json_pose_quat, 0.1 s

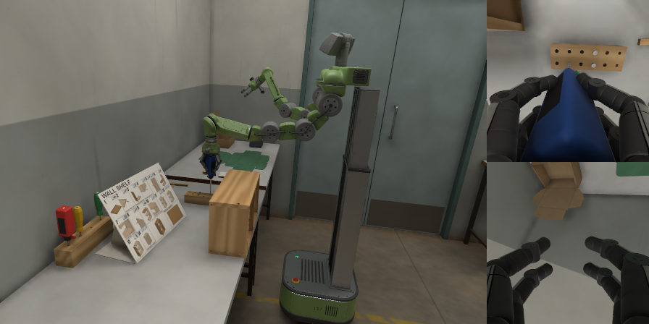R 641 -591 537, 67 -47 -58, 30 88 -36, 40, tips 19 -28 146, 18 28 147, -18 28 147, -18 -28 147. L 658 243 197, -1 -1 -100, 100 1 -1, 20, tips 22 16 144, 18 -19 145, -18 -15 144, -18 16 144. Base. Camera 203 1793 755, 17 -94 -30, -98 -19 5
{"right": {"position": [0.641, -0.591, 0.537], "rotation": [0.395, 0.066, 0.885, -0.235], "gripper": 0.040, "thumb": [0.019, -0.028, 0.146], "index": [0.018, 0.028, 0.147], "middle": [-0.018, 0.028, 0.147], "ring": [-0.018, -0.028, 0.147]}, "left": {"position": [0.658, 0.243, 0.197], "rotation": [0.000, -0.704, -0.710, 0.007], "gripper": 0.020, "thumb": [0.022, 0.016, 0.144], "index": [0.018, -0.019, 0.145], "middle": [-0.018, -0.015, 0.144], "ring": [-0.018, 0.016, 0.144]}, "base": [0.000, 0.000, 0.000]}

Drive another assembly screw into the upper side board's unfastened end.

{"left": {"position": [0.658, 0.243, 0.195], "gripper": 0.005, "thumb": [0.019, -0.016, 0.125], "index": [0.016, 0.028, 0.113], "middle": [-0.020, 0.028, 0.109], "ring": [-0.020, -0.028, 0.113]}}
